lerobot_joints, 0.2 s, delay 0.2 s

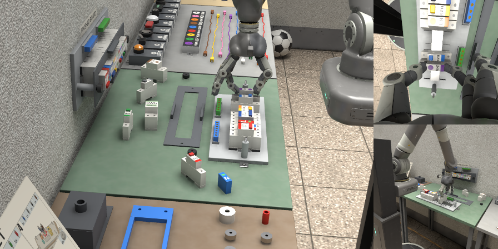R joints 73 27 42 132 -33 41 -26, 365 -193 99, -4 13 -99, 100 1 -4, 37, tips 0 -33 175, 30 95 177, 0 28 177, -30 95 176. Torso joints 822. Camera 417 1530 837, 7 -89 -45, -100 -9 4
{"j1.pos": 73.5, "j2.pos": 26.8, "j3.pos": 41.5, "j4.pos": 132.1, "j5.pos": -32.7, "j6.pos": 41.0, "j7.pos": -26.4, "grip.pos": 24, "thumb_x.pos": 0.0, "thumb_y.pos": -32.6, "thumb_z.pos": 174.9, "index_x.pos": 30.3, "index_y.pos": 94.9, "index_z.pos": 176.5, "middle_x.pos": 0.0, "middle_y.pos": 27.6, "middle_z.pos": 176.8, "ring_x.pos": -30.3, "ring_y.pos": 95.0, "ring_z.pos": 176.4, "t1.pos": 821.5}

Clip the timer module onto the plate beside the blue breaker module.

{"j1.pos": 71.8, "j2.pos": 28.2, "j3.pos": 40.0, "j4.pos": 132.3, "j5.pos": -33.7, "j6.pos": 39.3, "j7.pos": -24.5, "grip.pos": 14, "thumb_x.pos": 0.0, "thumb_y.pos": -1.3, "thumb_z.pos": 163.0, "index_x.pos": 30.3, "index_y.pos": 94.9, "index_z.pos": 176.6, "middle_x.pos": 0.0, "middle_y.pos": -18.7, "middle_z.pos": 153.7, "ring_x.pos": -30.3, "ring_y.pos": 94.6, "ring_z.pos": 176.6, "t1.pos": 821.6}
